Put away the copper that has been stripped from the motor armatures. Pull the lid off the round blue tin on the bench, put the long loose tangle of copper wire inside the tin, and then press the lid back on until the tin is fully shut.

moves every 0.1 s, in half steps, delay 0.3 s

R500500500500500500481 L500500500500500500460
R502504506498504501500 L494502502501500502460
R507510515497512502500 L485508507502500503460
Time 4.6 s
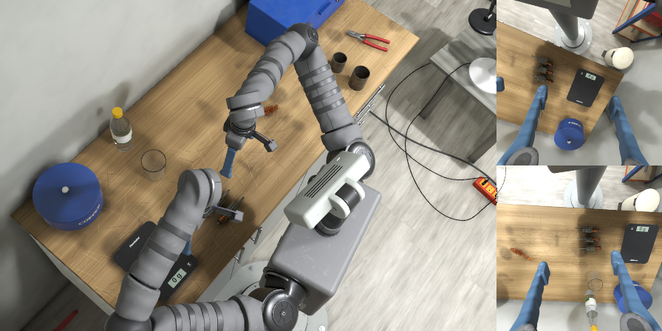C564 R528842422500600500456500410124e568800492 L503834365500600500456500410124e469800295

R514522535494528505500 L464518515505502509500
R523538556491544507500 L441528525508502514460
R532552577486562508500 L420538534512504521460
R540564593483574511500 L405544541514504525466
R542570604481582512500 L396548545515504529500
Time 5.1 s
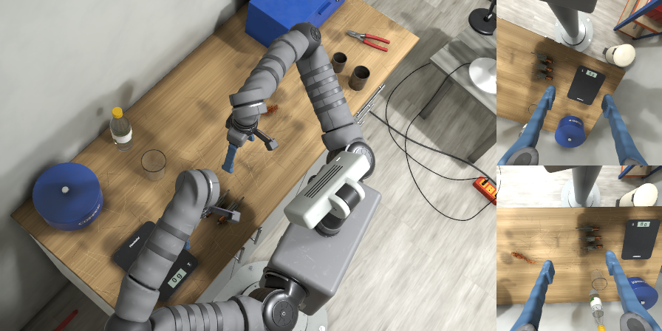C564 R529844425498600499450498413106e571802495 L501835366498600501455500410095e469801295

R543572608483586513500 L390550547516504528500
R545572610481586512500 L387552547518504529500
R545572610481586512500 L386552548518504529500
R543572608480586510500 L386552548517504532500e485550491
R545570607476584508500 L387552550517504532500
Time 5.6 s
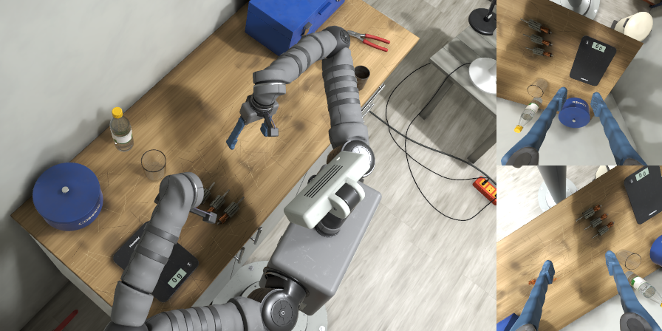C564 R537858446485598489412482456105e598820509 L479845375480597512453501412050e467806292

R544568605472582506500 L387552550517504532500
R545570607466580506500 L387552547517504532500
R546570608464580505500 L387550547519504531500
R546572608461580505500 L387552547518504529500
R545570610461580505500 L388550549518504529500
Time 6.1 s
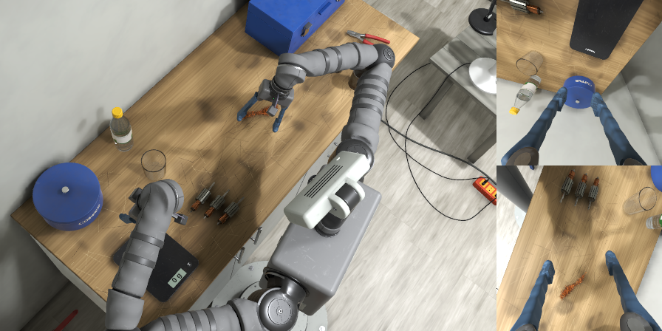C564 R546873469471595485405474519105e637835507 L455856385461589524450501414050e464816290

R545572610461580505500e589506436 L388550549516504531500
R544568605462576504500 L396548545515504529500
R540562598465570504500 L403544542515504526500
R533550578472556504500 L423536534514504522500
R524538557480540503500 L443526524511502517500
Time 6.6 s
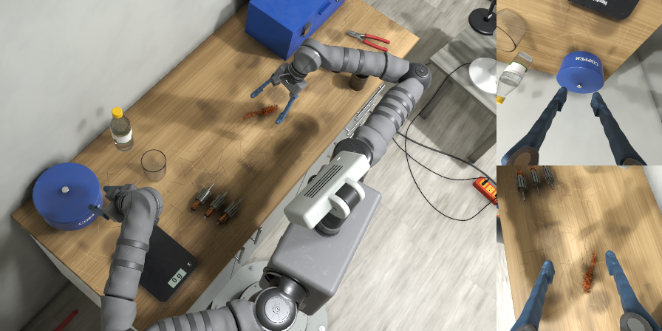C564 R556888491457588479434486574105e664837493 L431867395444575535447500415050e462828290

R514522535488524501500 L465514514
L482506509
L494502505502500503500
R500500500500502500500
hold
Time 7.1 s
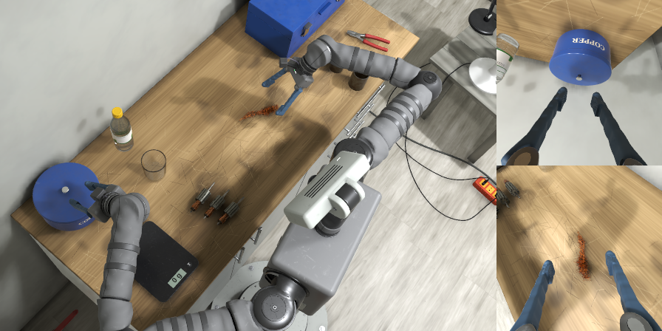C564 R561897505448583479463500593105e672838486 L418873401436565541445500416050e461836291

hold
R496510498500500500460 L494506505
R490524497500502500460 L481514512e497516512
R484544495500502500460 L464528525
R479560496500504500460 L447542536
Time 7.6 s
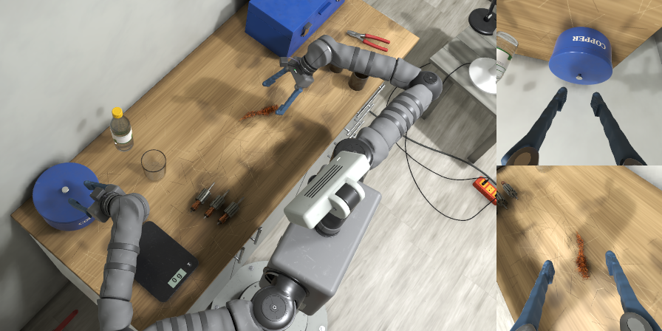C564 R561897506448583480464500593105e672838486 L418873401436564542446500416050e461837291

R482564496500504500476 L437554543
R488562497 L434556546
R493554498 L442556540
R497546500e492508506 L453550531
R500534500 L470546520
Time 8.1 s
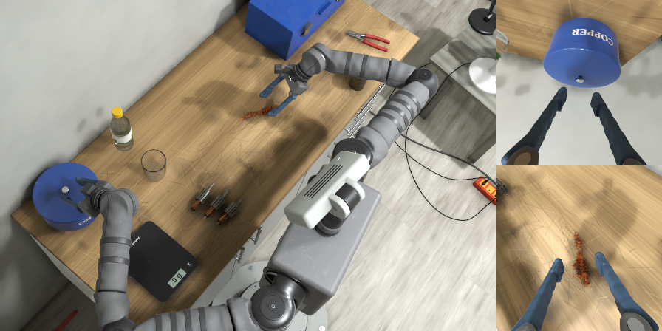C564 R558907505447583481466500594065e670838488 L408881408436564542446500416050e460841297

R500524500 L481538512
L489530506
L492520503
L497512502
hold
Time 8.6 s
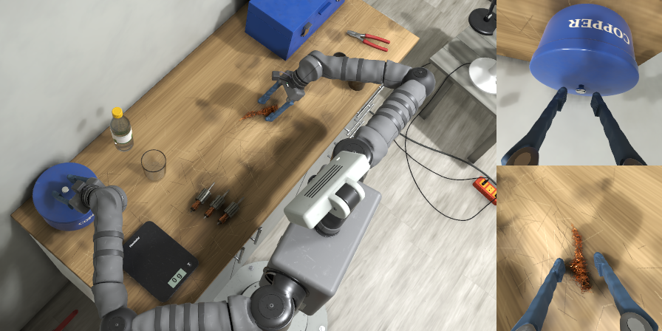C564 R557916505447583481466500594061e668839490 L401891413436564542445500416050e459847304

hold
R500502500500500500490 L500500500500500500460
R500502500500500500490 L500500500500500500460
R500502500500500500490 L500500500500500500460
hold
R500502500500500500460
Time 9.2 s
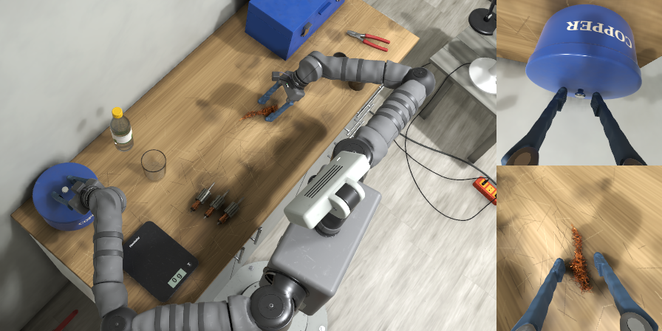C564 R557916505447583481466500594061e668839490 L400893414436564542446500416050e459849305

R500502500500500500490 L500500500500500500461
R500502500500500500490
R500502500500500500490
R500502500500500500490
R500500500500500500492
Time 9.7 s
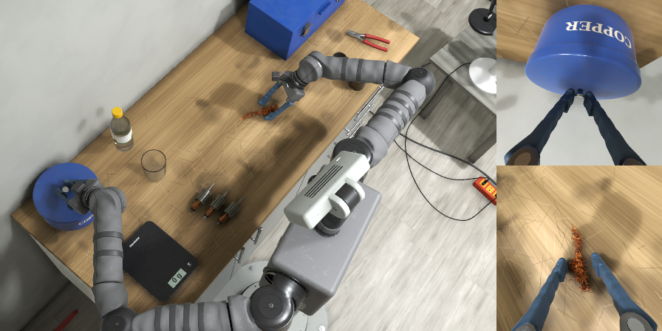C564 R557916505447583481466500594042e668839490 L400893413436564542446500416020e459849305

R500500500500500500490
R500500500500500500494
R500500500500500500494
R500500500500500500494
R500500500500500500493
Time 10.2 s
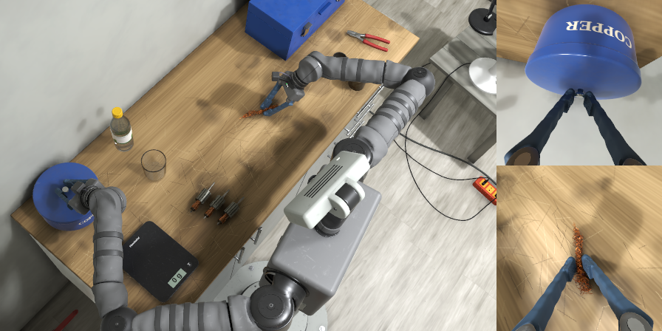C564 R557916505447583481466500594013e668839490 L400893414436564542446500416020e459849305

R500500500500500500495
R500500500500500500494
R500500500500500500494
hold
R500500500500500500495
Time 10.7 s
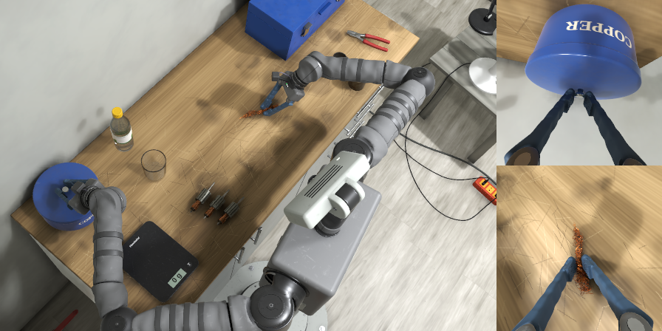C564 R557916505447583481466500594012e668839490 L400893414436564542446500416020e459849305

R500500500500500500495
R500500500500500500495
hold
hold
hold
hold
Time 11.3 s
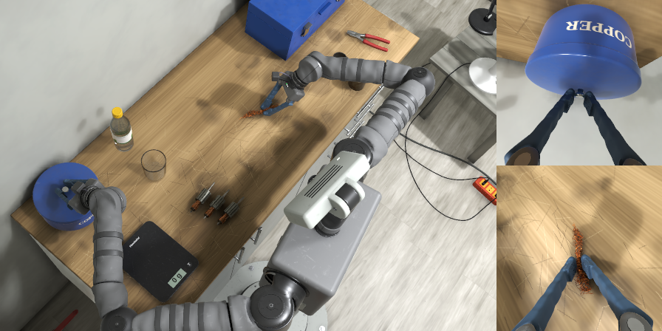C564 R557916505447583481466500594010e668839490 L400893414436564542446500416020e459849305

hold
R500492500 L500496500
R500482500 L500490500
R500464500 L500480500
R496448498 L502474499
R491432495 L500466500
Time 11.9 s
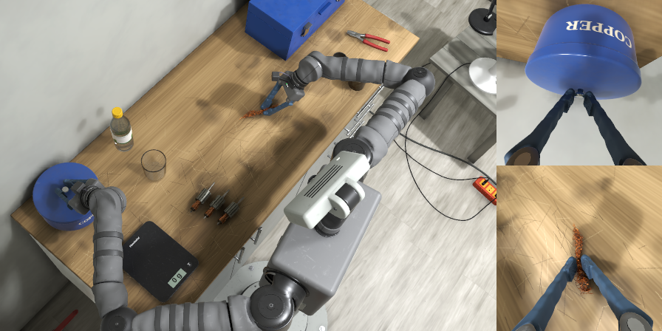C564 R557916505447583481466500594010e668839490 L400893414436564542446500416020e459849305

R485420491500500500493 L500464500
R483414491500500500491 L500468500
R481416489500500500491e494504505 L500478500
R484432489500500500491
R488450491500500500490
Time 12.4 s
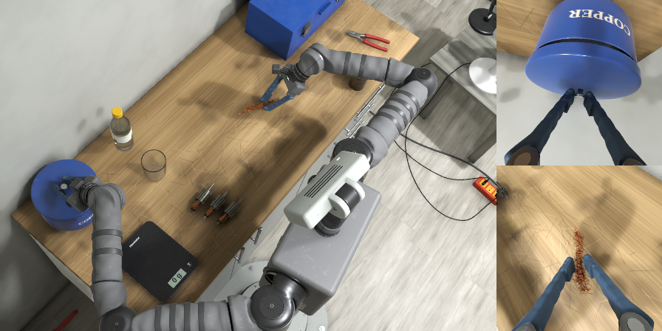C564 R556903504447583481466500594019e669838489 L400886414436564542446500416020e459846304

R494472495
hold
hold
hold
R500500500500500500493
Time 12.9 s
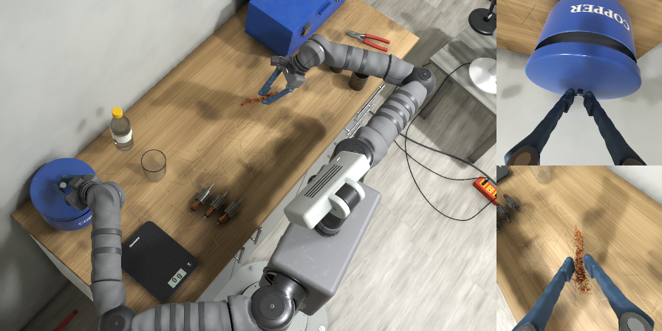C564 R553891502447583482466499594020e668839490 L400885414436564542446500416020e459844304

R500500500500500500493
R500500500500500500495
R500500500500500500495
R500500500500500500495
hold
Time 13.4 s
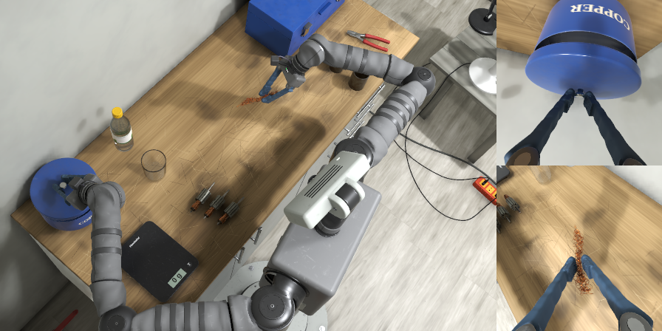C564 R553891502447583482466500594010e668839490 L400885414436564542446500416020e459844304

hold
R491500492 L502494493
R479498483 L508486484
R458494462500502500500 L514476466
R437490445500504500500 L524472449
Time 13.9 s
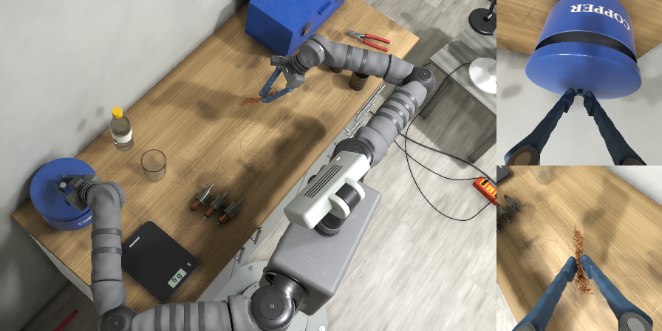C564 R553891502447583482466500594009e668839490 L400885414436564542446500416020e459844304

R417486425500506500500 L532472430
R405484417500506500500 L535476415
R399482409500506500500 L539484404
R395482407498506501500 L544492397
R398482407498506501500 L546496396
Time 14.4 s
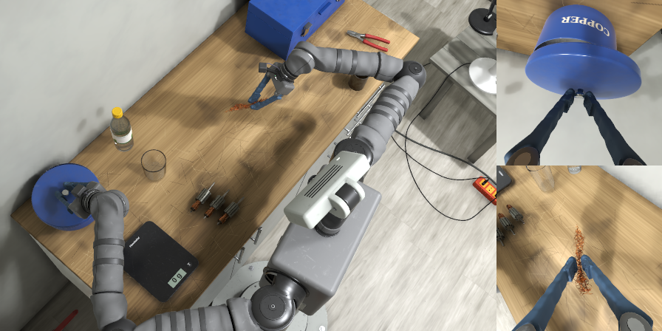C564 R542889492447583483469500595009e661838495 L404880404435564542446500416020e460842296

R399484409498506501500e366498549 L546498396
R399484409500506500500e355492542 L544498397
R396482408500508500500 L543498398
R395482407 L540498405
R395482407500508500500 L536498416
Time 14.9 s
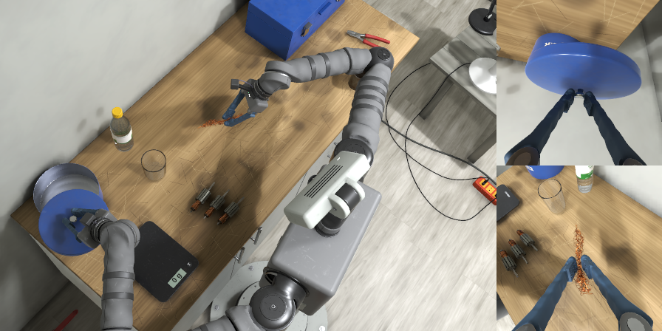C564 R520886473447583485473500596009e637839507 L413878383435564542446500416020e467840275

R395482407 L528500435
R393484408500508500500 L518500455
R391486415 L510500477
R386488421501506502500e349482462
R380492434501506502500e359482452
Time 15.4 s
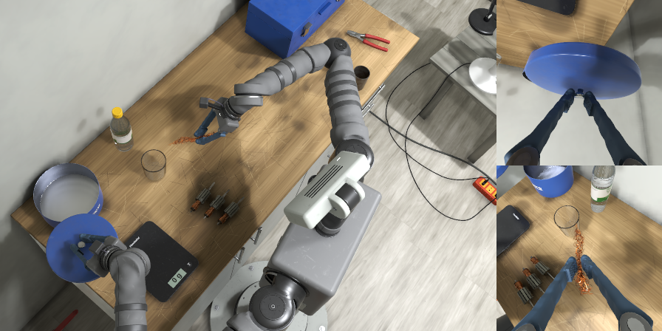C564 R498882453447584487477500597009e603837511 L421878365436564542446500416020e478840257

R373496441500508503500
R371500448498508501500
R368500451500508503500
R366500452501506502500
R368500453501506502500
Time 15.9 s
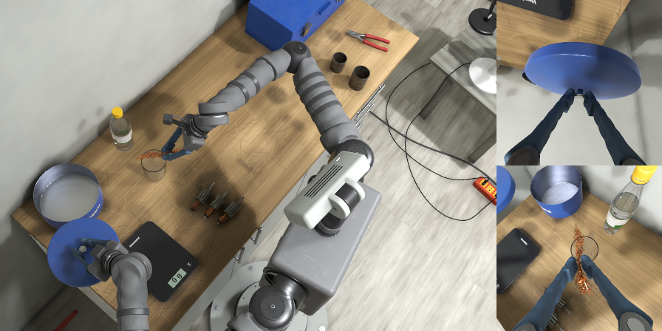C564 R473880438447584490482500598009e571833503 L422878363436564542446500416020e480840254

R369500455501506502500 L500498500500502500500
R372500455500506503500
R372500455500506503500
R369502455500506503500
R367502456501508502500
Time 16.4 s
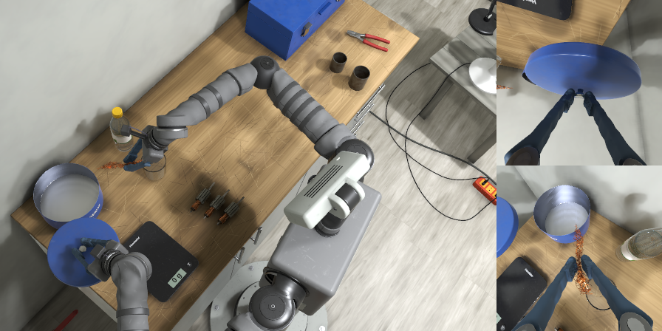C564 R448880429447584493486500599009e547832487 L422878363436564542445500416020e480840254

R369502455501508502500
R377500459
R391500463500506503500
R416500474
R444502483501504504500
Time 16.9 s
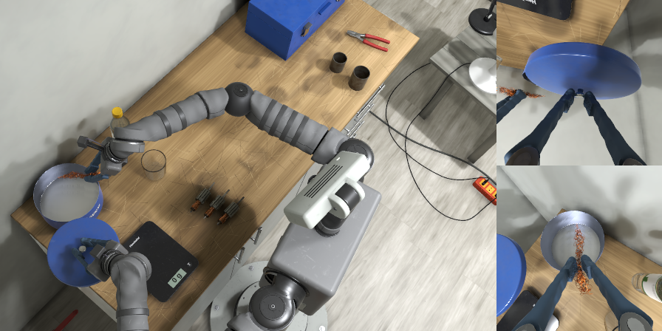C564 R418880417447585495492500600009e528833463 L422878363436564542445500416020e481840254

R469502493
hold
R494500502
hold
hold
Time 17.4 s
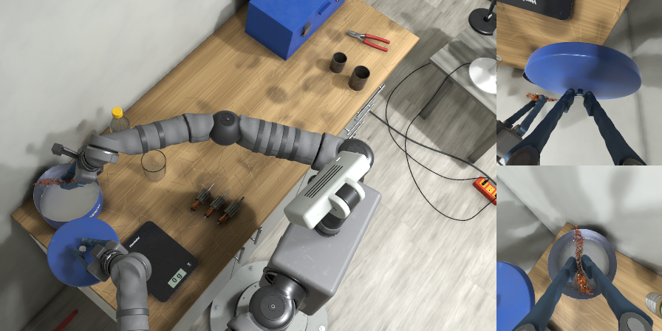C564 R404880412445584497494500600009e519833439 L422878363436564542445500417020e481840254

hold
R498512501
R498528501
R500556500
R500580500 L500500500
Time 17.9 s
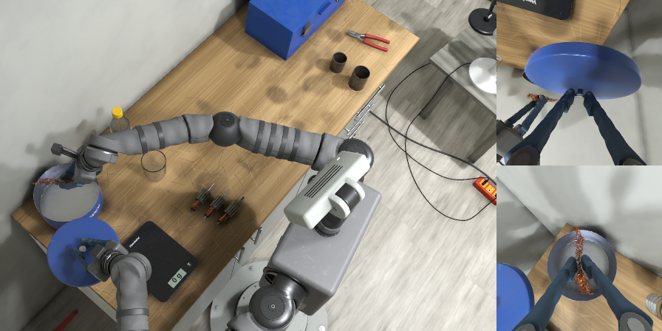C564 R403880412445584497494500600009e519833438 L422878363436564542445500417020e481840254

R500600500
R500606500
R500602500
R500590500
R499574498
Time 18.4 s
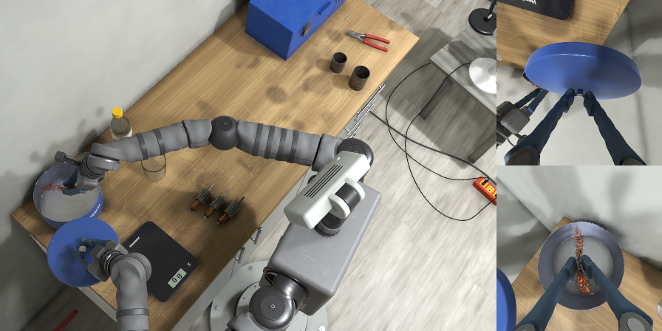C564 R403895412445584497494500600009e519840439 L422878363436564542445500417020e481840254

R499556498
R500538500
R501526502500500500540
R501514502500500500540
R500506500500500500540
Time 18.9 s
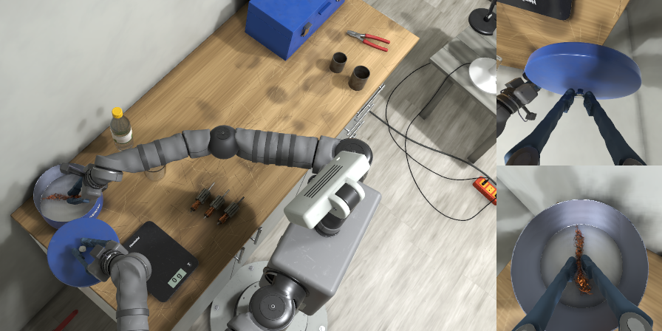C564 R403911412445584497494500600009e519850437 L422878363436564542445500417020e481840254

R500502500500500500539
R500500500
hold
hold
hold
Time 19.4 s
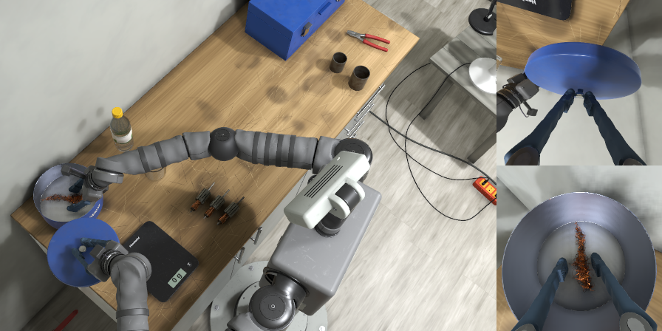C564 R403914412445584497494500600049e519852436 L422878363436564542445500417020e481840254

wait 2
R503488500
R508472501
R514446502
R522422503
R534402504
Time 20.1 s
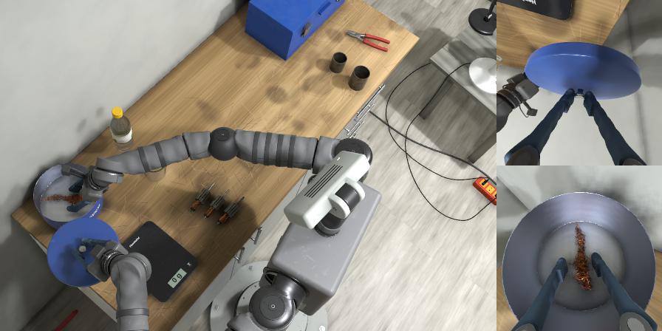C564 R403914412445584497494500600051e519852436 L422878363436564542445500417020e481840254

R543390510
R557396521 L496500508
R571412533 L490500520
R589434550e552462609 L482502545
R602450563 L471502568
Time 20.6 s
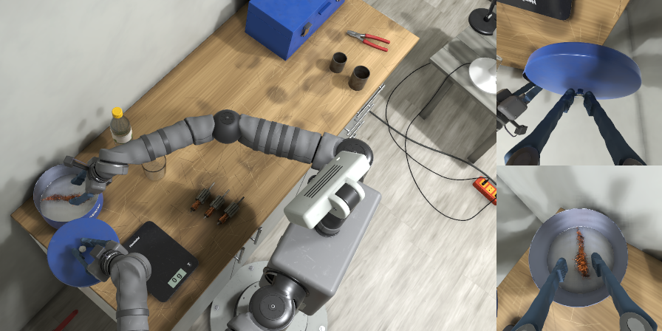C564 R407900413445583497494500600051e521842448 L422878363436564542445500417020e481840254

R610460569 L463504592
R609464572 L453502610
R612464573 L451504616
R612466573 L449504618
R606468568 L451504616
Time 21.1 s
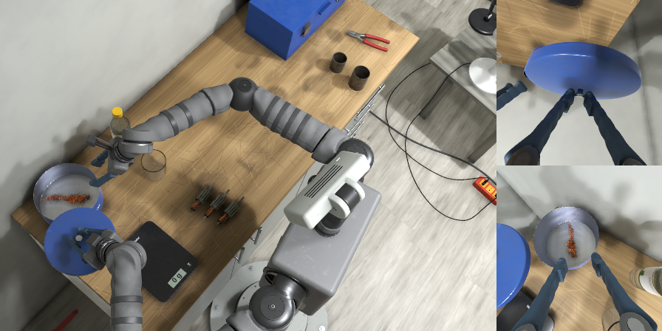C564 R426883423444583497494500600051e532834471 L417878373436564542445500417020e474841263

R592474560 L453504612
R570480544 L455510606
R547486532 L461516593
R528492516500500497500 L469524575
L478526553
